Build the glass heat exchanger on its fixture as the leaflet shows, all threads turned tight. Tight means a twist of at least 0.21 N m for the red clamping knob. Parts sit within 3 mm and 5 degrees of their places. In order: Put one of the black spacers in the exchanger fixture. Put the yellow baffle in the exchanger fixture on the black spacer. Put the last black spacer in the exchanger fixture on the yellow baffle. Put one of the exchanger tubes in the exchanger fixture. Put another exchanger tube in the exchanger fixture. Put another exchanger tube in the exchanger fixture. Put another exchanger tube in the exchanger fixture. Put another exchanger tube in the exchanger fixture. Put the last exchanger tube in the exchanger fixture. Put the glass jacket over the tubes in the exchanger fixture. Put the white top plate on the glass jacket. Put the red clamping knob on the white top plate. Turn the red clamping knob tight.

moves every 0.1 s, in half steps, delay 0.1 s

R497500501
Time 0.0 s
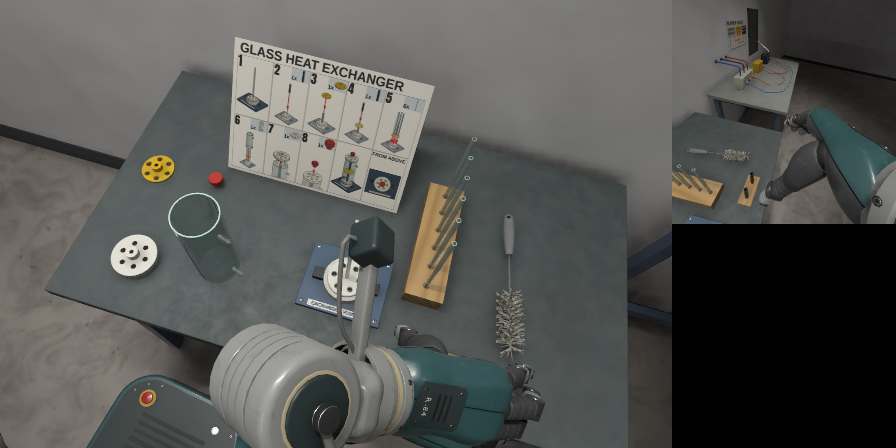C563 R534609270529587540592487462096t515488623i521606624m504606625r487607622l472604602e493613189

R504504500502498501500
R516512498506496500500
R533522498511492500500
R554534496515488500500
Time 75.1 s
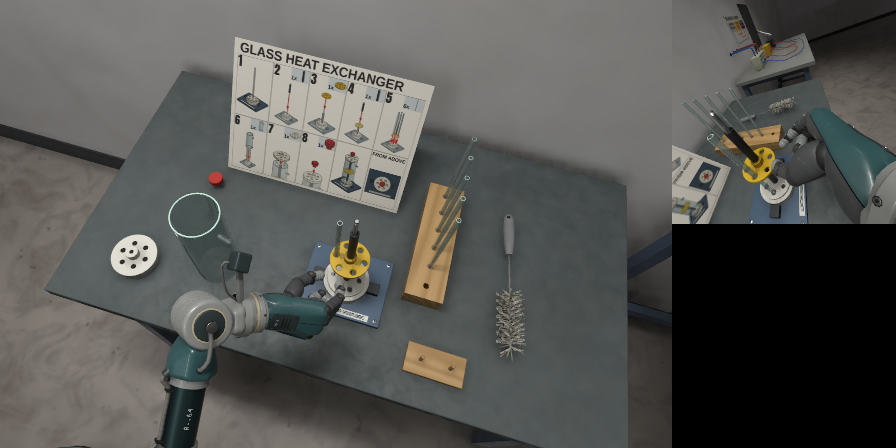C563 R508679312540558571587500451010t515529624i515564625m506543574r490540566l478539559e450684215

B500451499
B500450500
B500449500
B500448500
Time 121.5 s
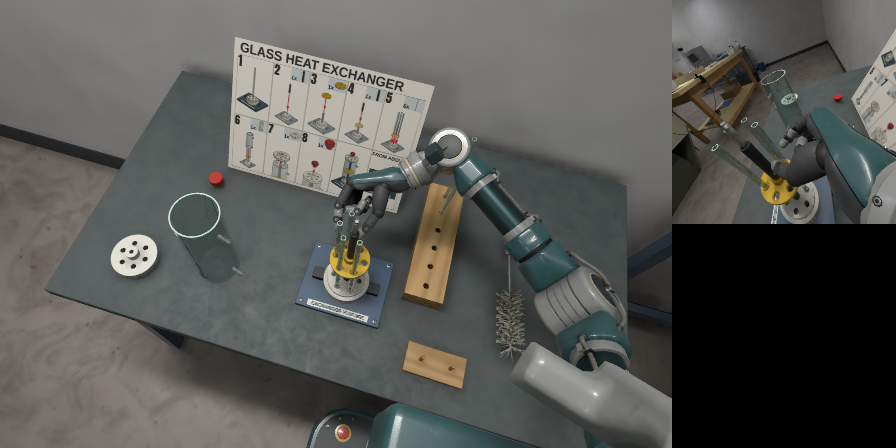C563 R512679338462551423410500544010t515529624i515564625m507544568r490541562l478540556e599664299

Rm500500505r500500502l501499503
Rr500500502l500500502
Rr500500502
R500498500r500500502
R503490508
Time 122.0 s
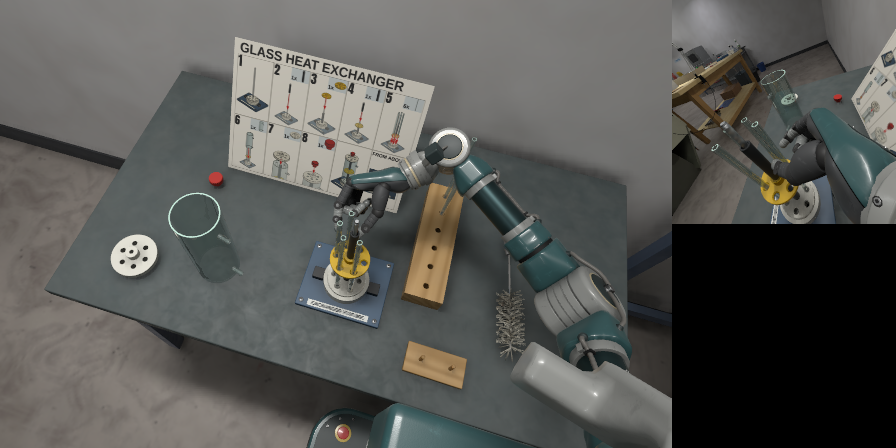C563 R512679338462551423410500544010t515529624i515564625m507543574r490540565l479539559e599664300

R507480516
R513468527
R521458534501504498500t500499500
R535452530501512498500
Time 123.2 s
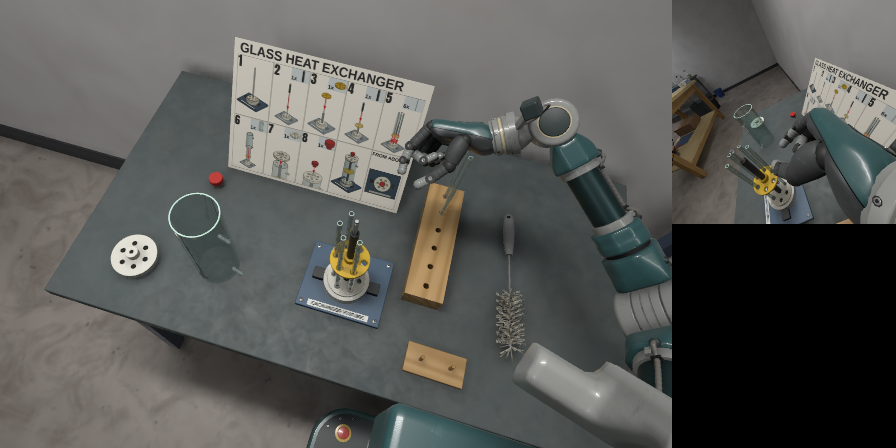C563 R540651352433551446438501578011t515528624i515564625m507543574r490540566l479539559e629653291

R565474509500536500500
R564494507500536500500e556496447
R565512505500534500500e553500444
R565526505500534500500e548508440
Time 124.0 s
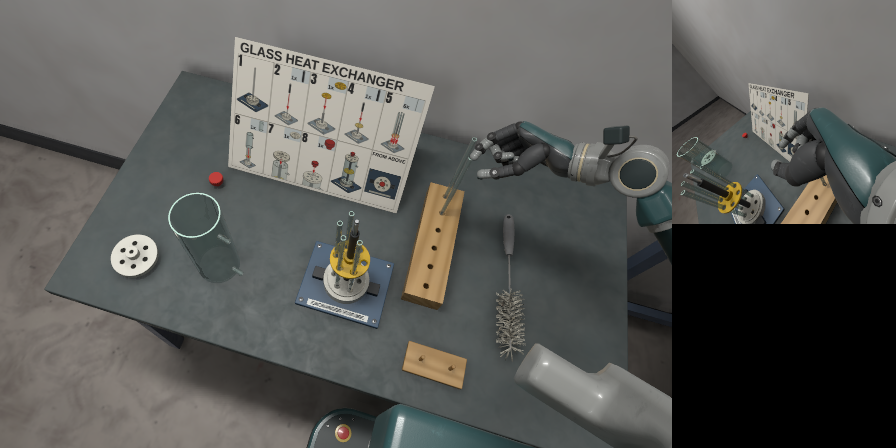C563 R569655358415551488486501599011t515528624i515564625m507543574r490540566l479539559e650654266

R545544505500536500500
R529548508501534498500
R515552510501534498500
R499556513500536500500
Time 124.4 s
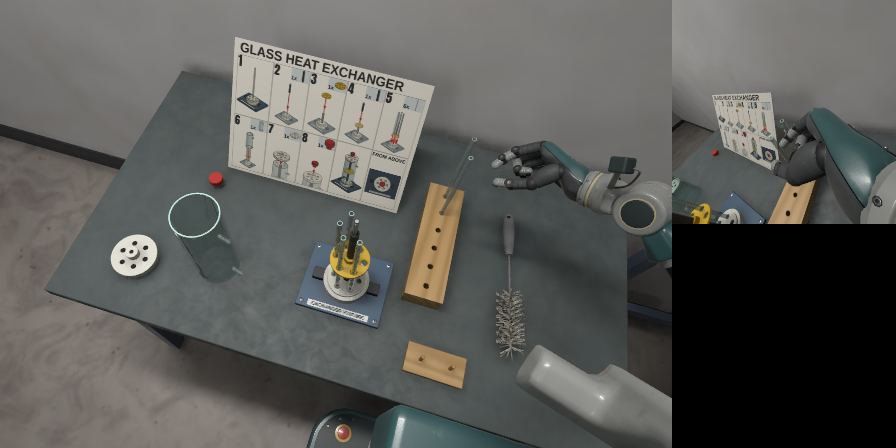C563 R579665361415552511513501599011t515528624i515564625m507543574r490540566l479539559e654655258

R486558514500534500500
R478552512500530500500
R480542511500526500500
R486532507501520498500
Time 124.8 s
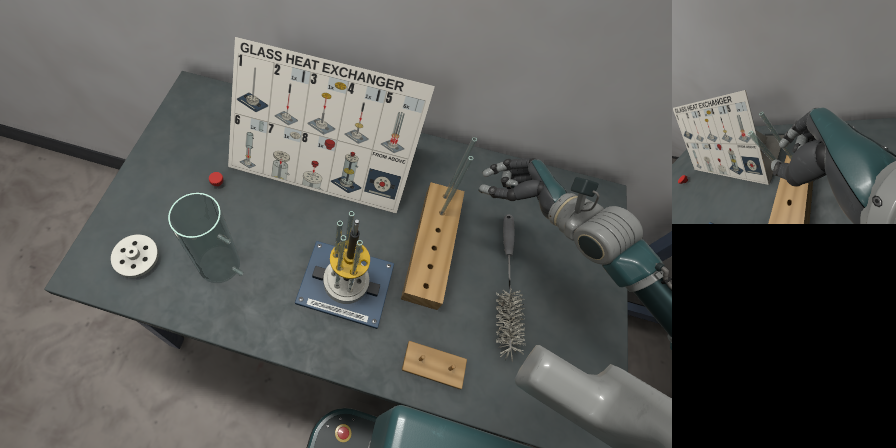C563 R576677364420551530536501593011t515528624i515564625m507543574r490540566l479539559e649666257

R491520505501514498500
R495510502500508500500
hold
hold
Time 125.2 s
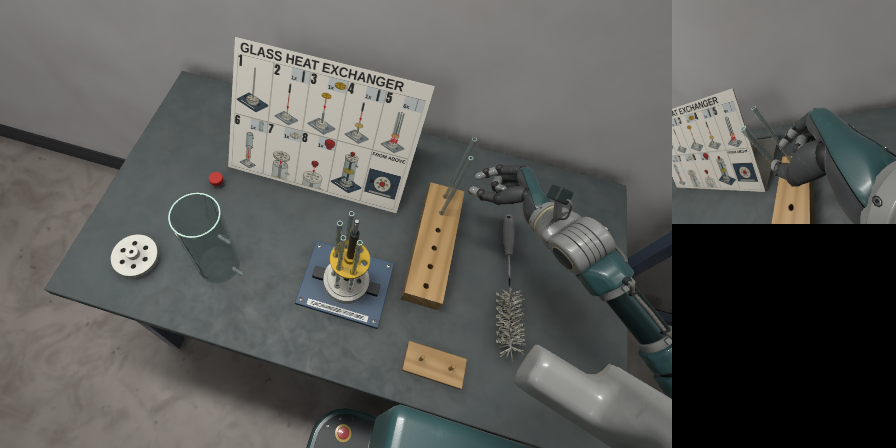C563 R575681366423552537544501590011t515528624i515564625m507543574r490540566l479539559e646670256

hold
R488500502
R480502507
R474504511
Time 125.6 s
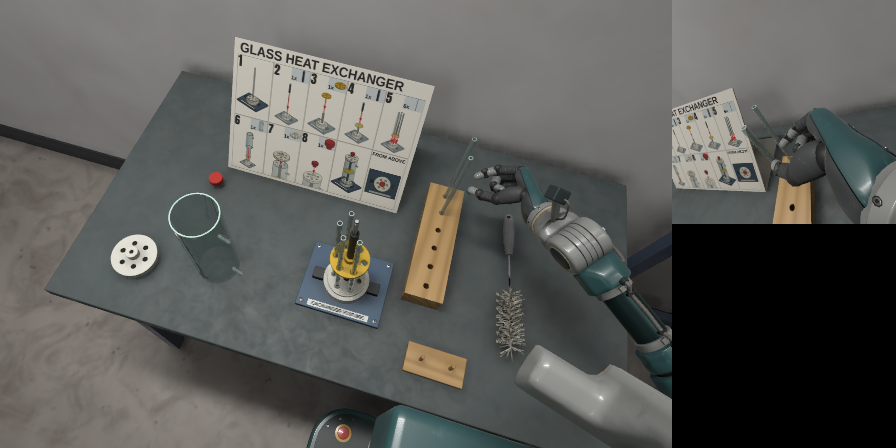C563 R573681367423552537544501590011t515528624i515564625m507543574r490540566l479539559e644671258

R474506511e487506516
R475506509
R480504507
R486502503
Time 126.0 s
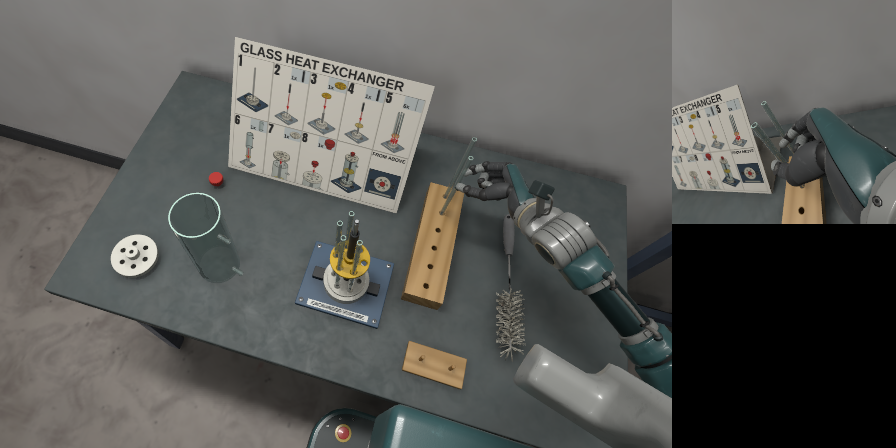C563 R568683369423552537544501590011t515528624i515564625m507543574r490540566l479539559e641673261

hold
R498500499
Rt500503500i500498500
Rt500506500i500496500
hold
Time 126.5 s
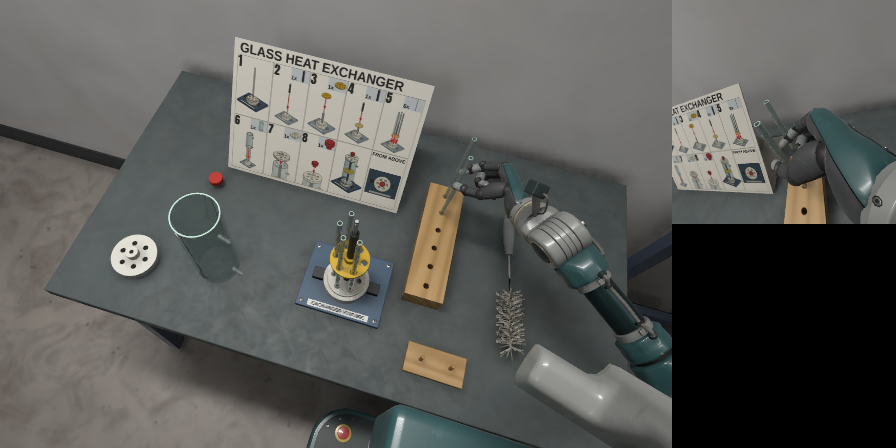C563 R568683369423552537544501590007t515531625i515563625m507543574r490540566l479539559e641673261

Rt500505500i500496500
Rt500505500i500496500
Rt500505500i500496500
Rt500505500i500495500
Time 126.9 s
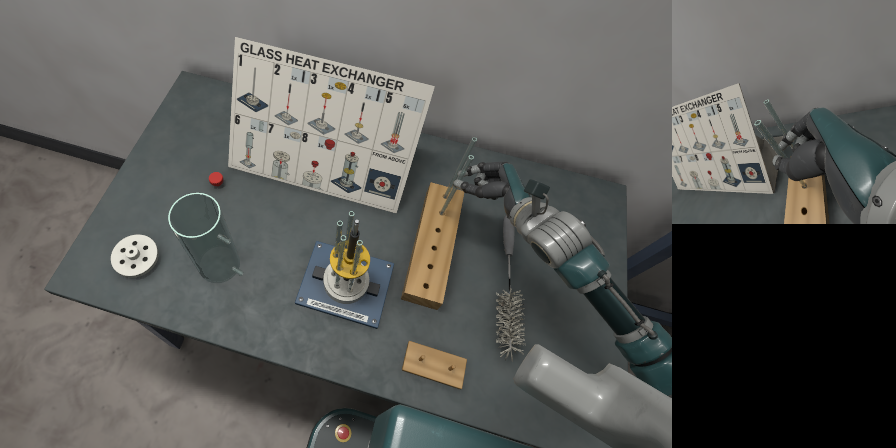C563 R568683369423552537544501590000t515536625i516559626m507543574r490540566l479539559e641673261

Rt501503499i501497499
Rt501507497i502492497m500500498r500500498l500500498
Rt501511495i502489495m500500497r500500497l501500497
Rm500500497
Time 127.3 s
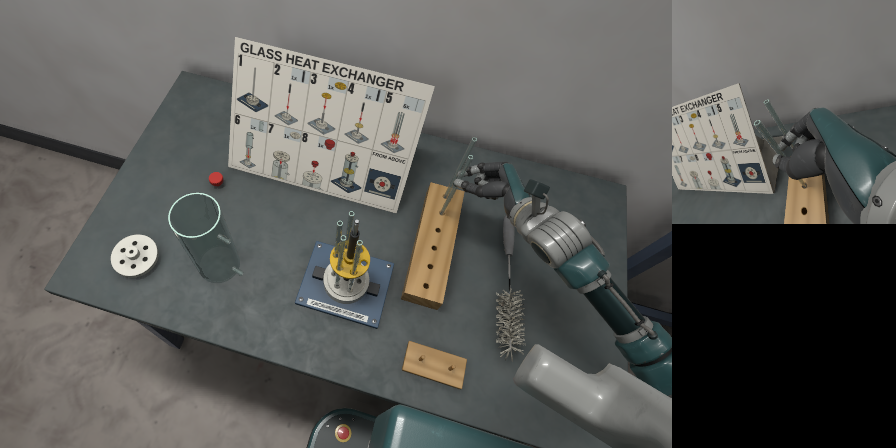C563 R568683369423552537544501590000t515537624i516557625m507543572r490540564l479539558e641673261

Rt501512496i501489496m500500497r500500497l501501497
Rm500500497r500500497
Rt501511497m500500497l500500498
Rm500500497r500500497l500500498
R497496497
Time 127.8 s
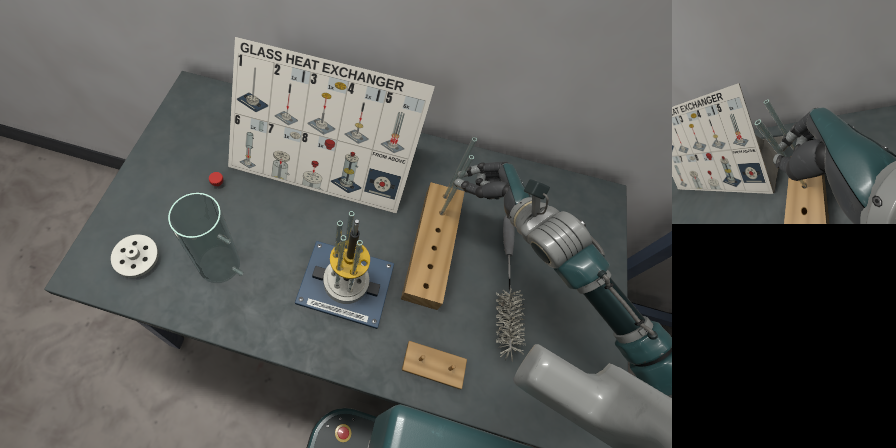C563 R568683369423552537544501590000t515538624i516557625m507544568r491540561l479540555e641673261

R498484499m500500497r499501497l500501498
R498468499
R498446499m500500497l500501498
R498428499m500501498r500501498
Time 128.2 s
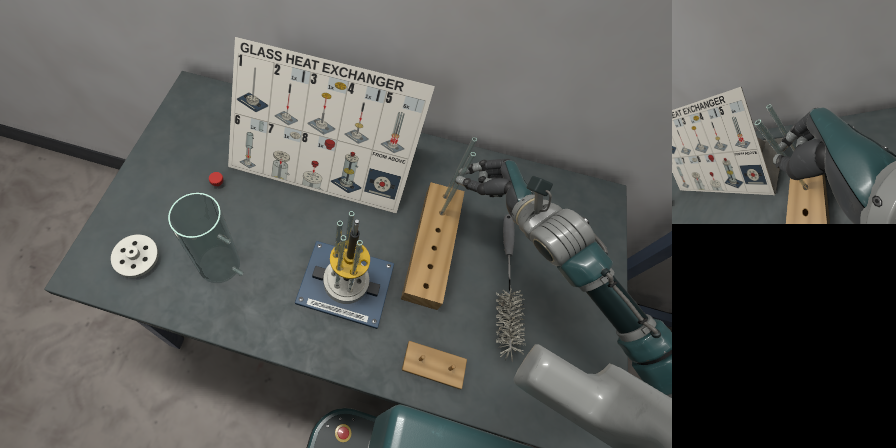C563 R568678369423552537544501590000t515538624i516558625m507544565r490541558l479541552e642671263

R496420498e512464522
R494426498500498500500e513464521
R486446492500492500500t502511496m500500499r500502499l500501500e511470515
R477464486500486500500
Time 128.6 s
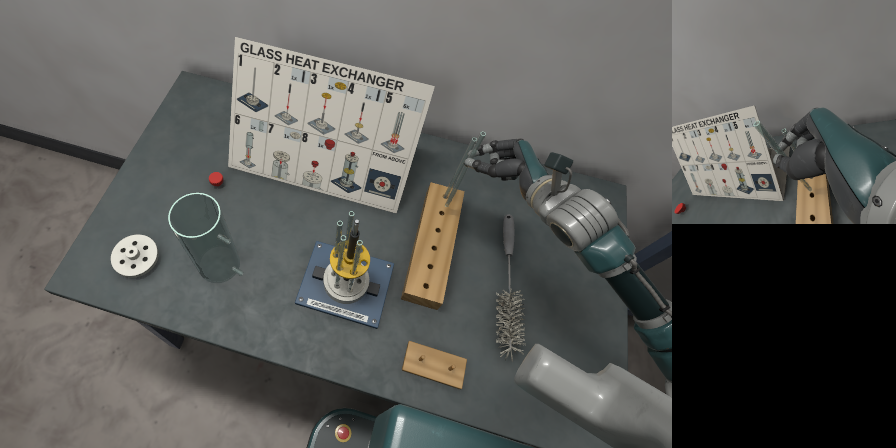C563 R568662369422552536543501590000t515538624i516558625m507545563r490542556l478541551e644664268

R465474479500476500500
R453478472500468500500
R447478470502464501500
R444478468500462500500
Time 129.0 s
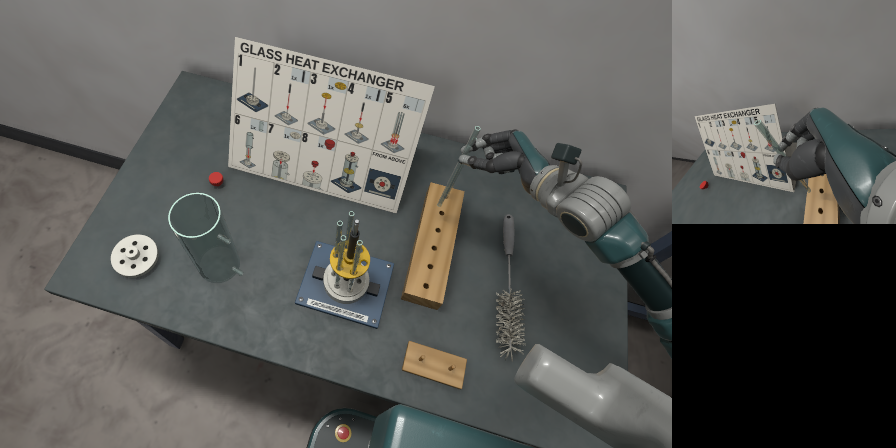C563 R560657363417552521524501597000t515538624i516558625m507545563r490543556l478542551e645659270

R444476467500462500500
R444476467500462500500
R444478468500462500500
R442478468500462500500
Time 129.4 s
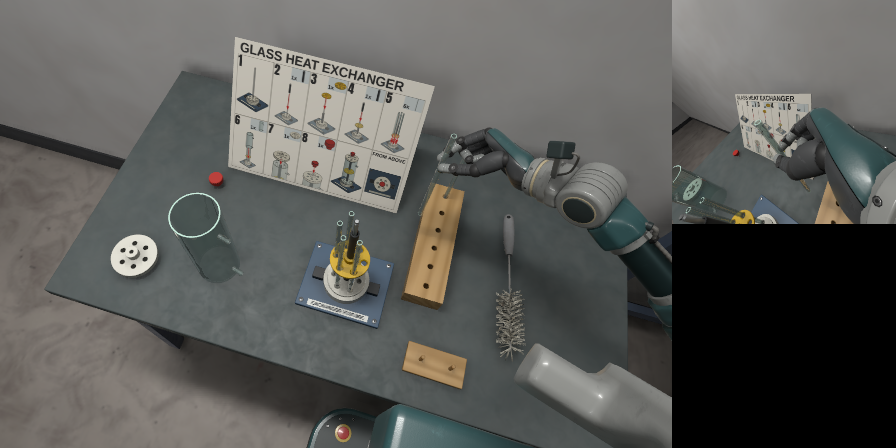C563 R548652356414551496496501600000t515538624i516558625m507545563r490543556l478542551e643656276

R442476468500462500500
R442476468500462500500
R442476468500462500500
R442478468500464500500
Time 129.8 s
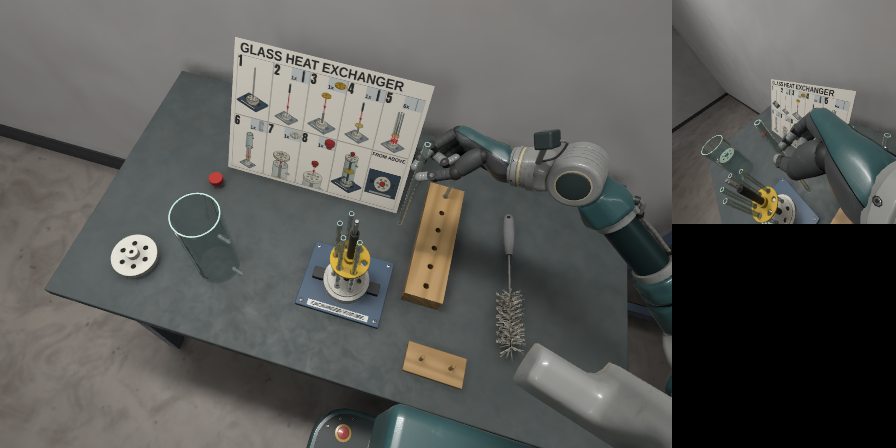C563 R536647348419551472468501595000t515538624i516558625m507545563r490543556l478542551e636655284

R446480469500466500500
R450484469500470500500
R456496469500480500500
R464508472500490500500
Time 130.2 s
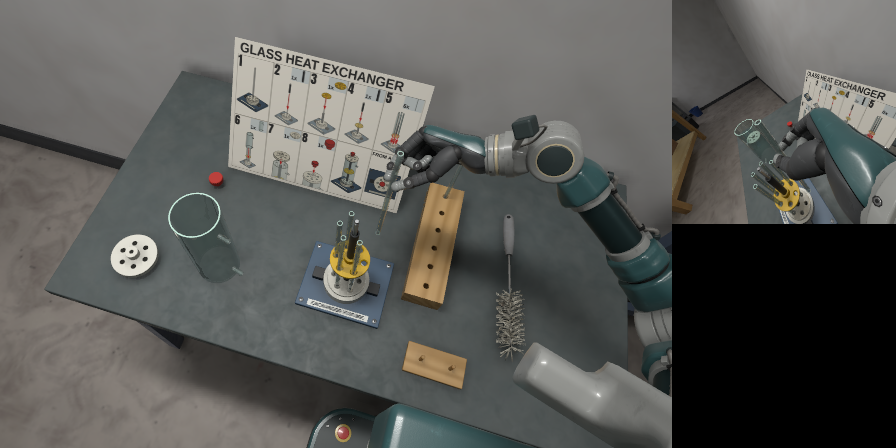C563 R525643340428551454446500584000t515538624i516558625m507545563r490543556l478542551e628654291

R469516475
R476516479
R486508488
R493502495
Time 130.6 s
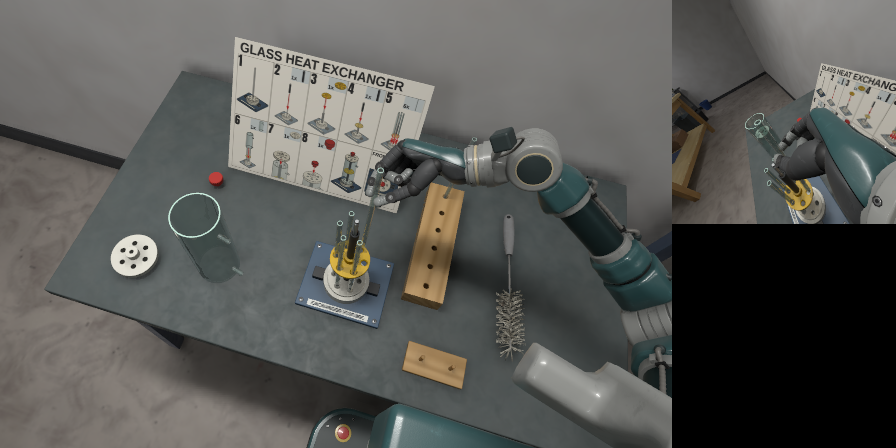C563 R520646335429551452444500583000t515538624i516558625m507545563r490543556l478542551e627656291

hold
hold
R497508497
R497516497
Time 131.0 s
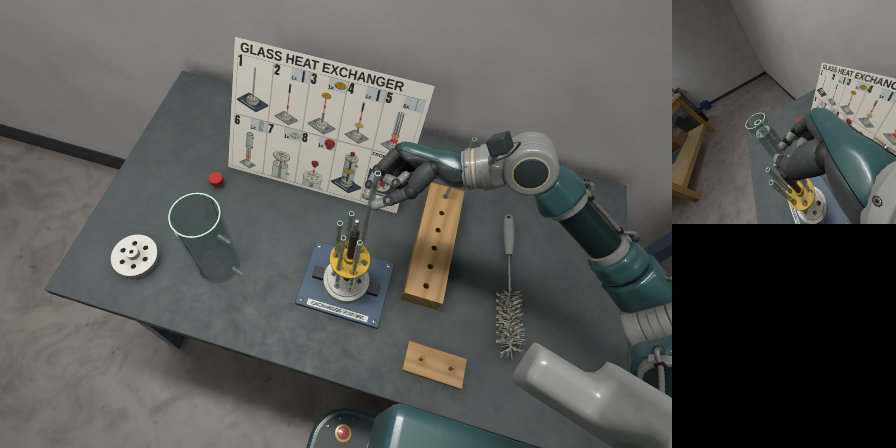C563 R520646335429551452444500583000t515538624i516558625m507545563r490543556l478542551e627657290

R499518497499500497500
R498516499
R496510498500500500500
hold
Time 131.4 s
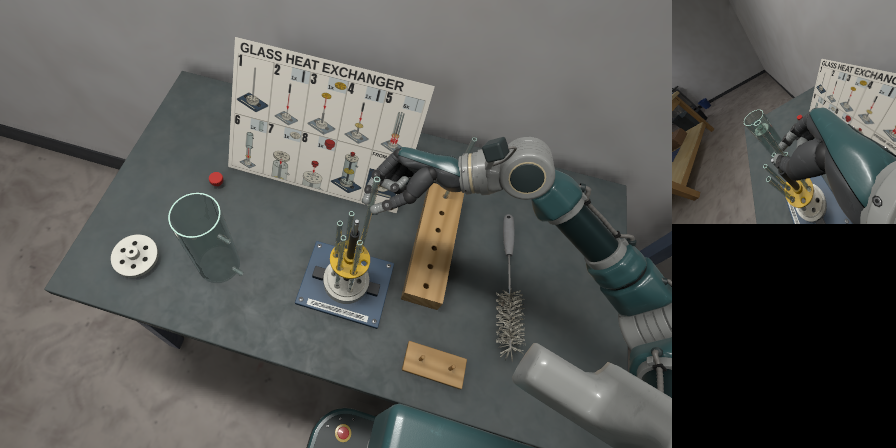C563 R520650335429551451444501583000t515538624i516558625m507545563r490543556l478542551e627658290

hold
hold
R498512499
R498530499e503510493
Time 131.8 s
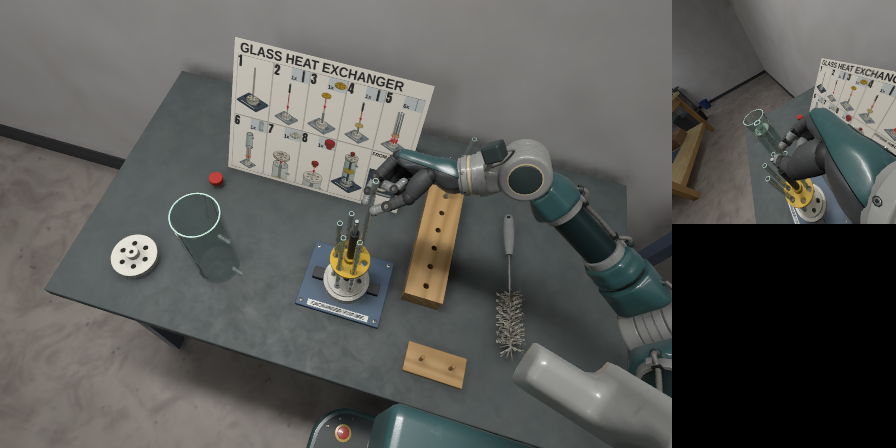C563 R520651335429551451444501583000t515538624i516558625m507545563r490543556l478542551e627659289

R498548499
R499562497
R497568497
R496566498
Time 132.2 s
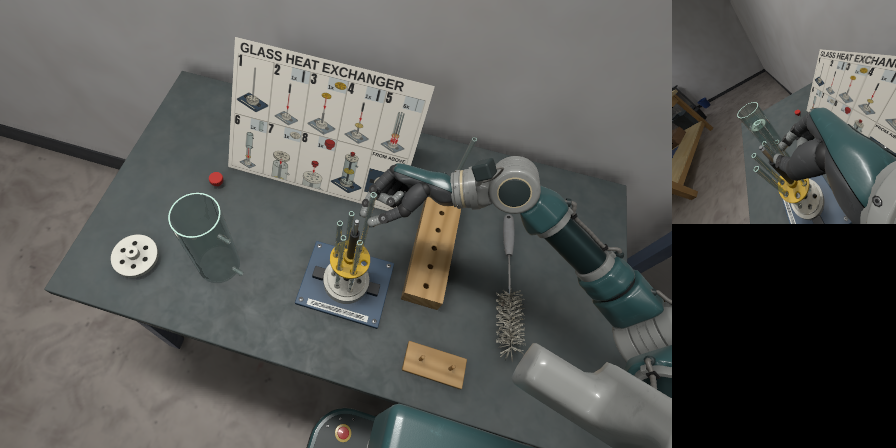C563 R520663335429551451444501583000t515538624i516558625m507545563r490543556l478542551e627665286

R496554498503500499500
R496538498
R498520499
hold
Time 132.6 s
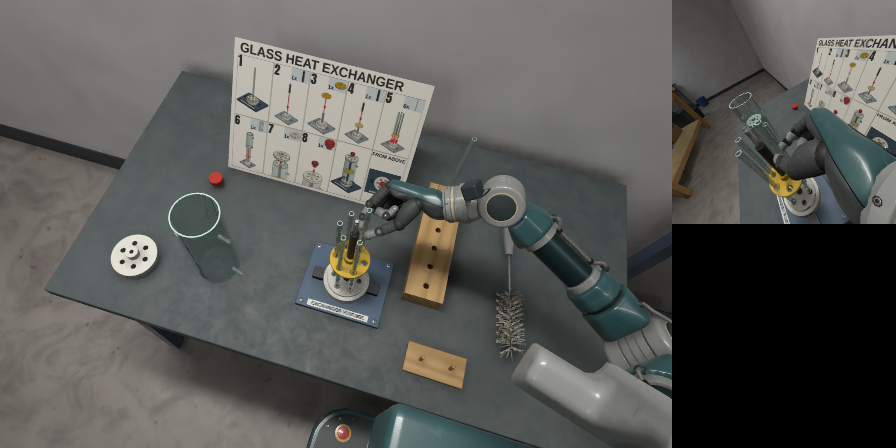C563 R520672335429552452444500583000t515538624i516558625m507545563r490543556l478542551e626669283

hold
hold
R497504497
R497508497502500501500
R499512497
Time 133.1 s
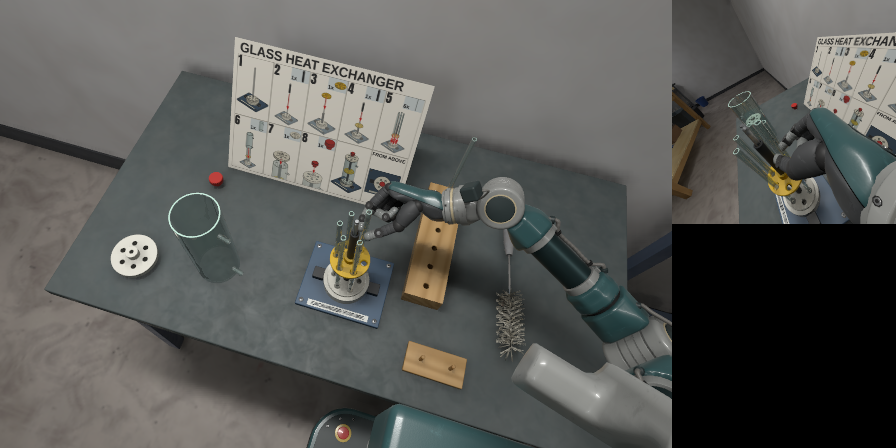C563 R520673335429552452444500583000t515538624i516558625m507545563r490543556l478542551e626670282

R499514497
hold
hold
hold
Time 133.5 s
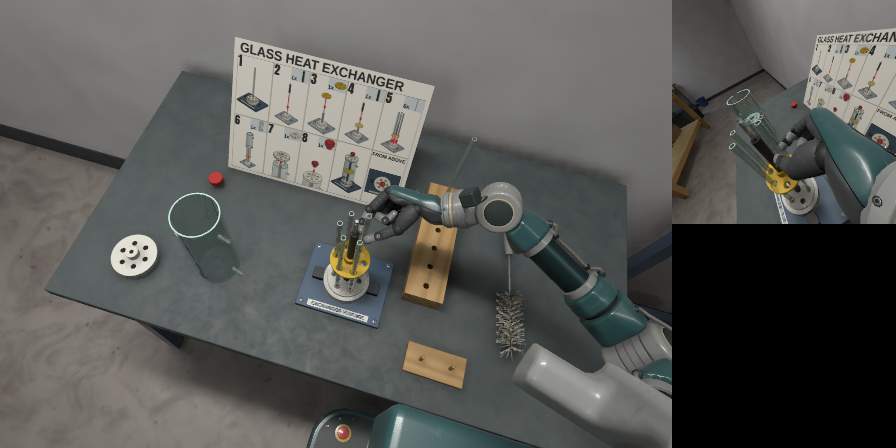C563 R520675335429552452444499583000t515538624i516558625m507545563r490543556l478542551e626671282

R497506501
R497514503498500499500
R496516500
R496514500498500499500t501508498i501492498
R497508501t500503499i500497499
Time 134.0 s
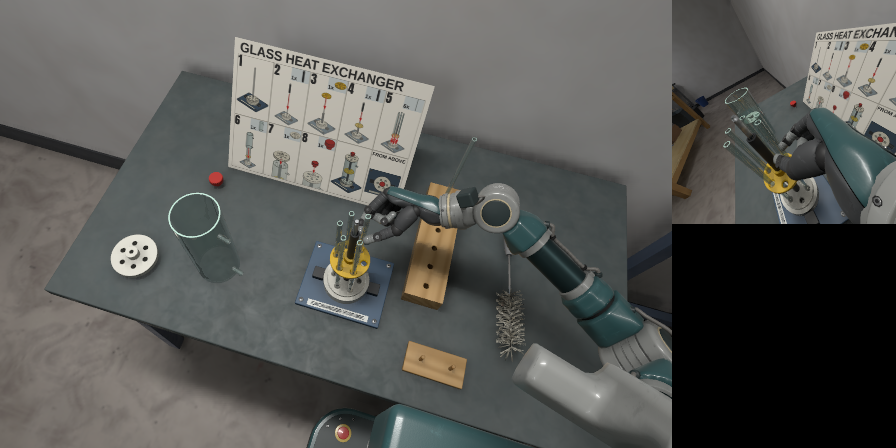C563 R519678335429551452444500583000t515538624i516558625m507545563r490543556l478542551e625672281

Rt500499500i500501500
Rt500499500
Rt500498500i500502500
Rt500498500i499502500
Rt500496500i499504500
Rt500496500m500500502r500499502l500499501
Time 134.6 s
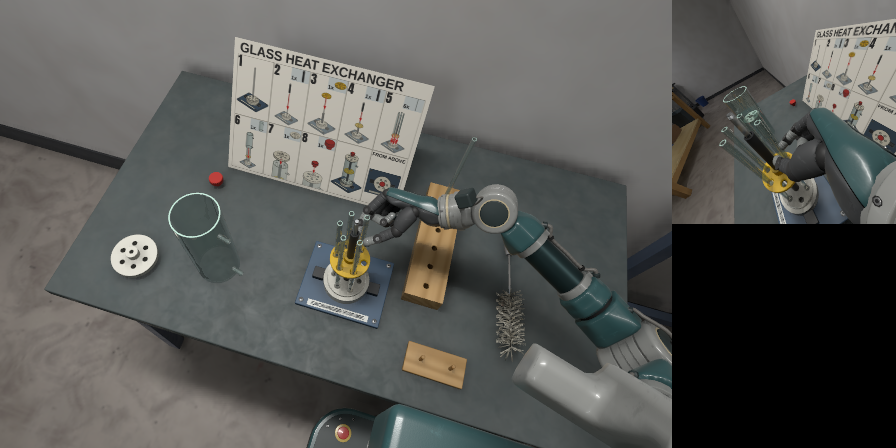C563 R519679335429551452444501583003t515535624i515561625m507545563r490543556l478542551e625672281

Rt501496500i500502500m500499507r500496504l501498505
Rm500499505r500499505l500499503
Rm499498505r500499503l501499505
Rt500499500m499498504r500501504l500499504
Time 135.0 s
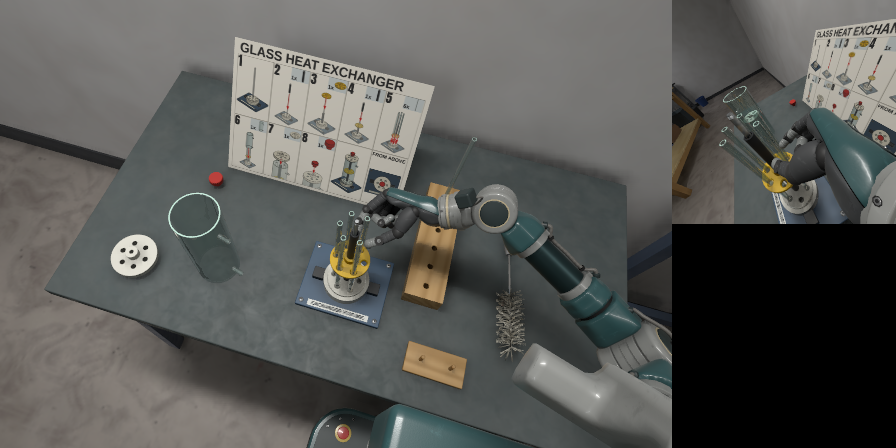C563 R519679335429551452444501583008t515530624i515563625m507543568r490541560l478540555e625672281

hold
Rm500500502r500501503l500499502
Rm500501502r500500502
R498500499l501500501
